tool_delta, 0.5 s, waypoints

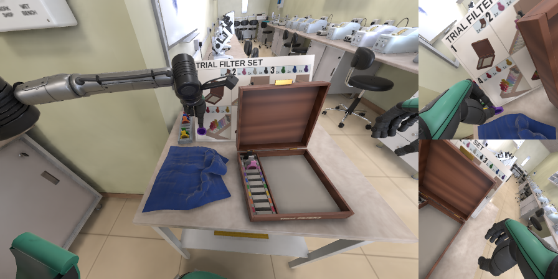R 404 245 235, 0 100 1, 4 -1 100, 40, tips 15 19 124, 21 74 125, 4 74 125, -12 75 122, -28 77 109. L -48 290 410, -1 100 0, 6 0 -100, 0, tips 15 -39 125, 16 -55 126, 7 -44 69, -10 -41 62, -21 -40 56. Base. Head 17 31. Camera 425, -4 67 74, 100 6 0

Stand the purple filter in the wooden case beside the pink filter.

R500500500500500500501t500500500i500500500m500500500r500500500l500500500 L589591502499500502500t501495499i501504499m500500500r500500500l501501500 B500500500 E500500
